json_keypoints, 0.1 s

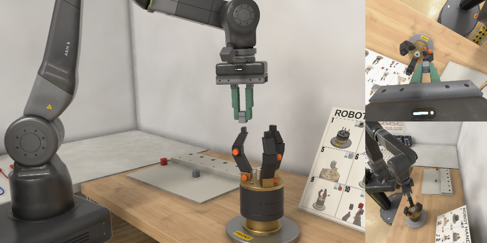R 390 -362 293, 1 -2 -100, -34 94 -2, 17. Base. Camera -393 -896 466, 72 67 -19, 67 -74 -4
{"arm": {"points": [388.9, -360.6, 412.6, 396.9, -379.9, 293.0, 384.1, -344.9, 292.3]}, "base": [0.0, 0.0, 0.000]}

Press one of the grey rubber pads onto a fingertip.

{"arm": {"points": [387.1, -365.1, 402.8, 393.6, -373.6, 282.8, 386.7, -354.8, 282.8]}, "base": [-0.1, 0.0, 0.000]}
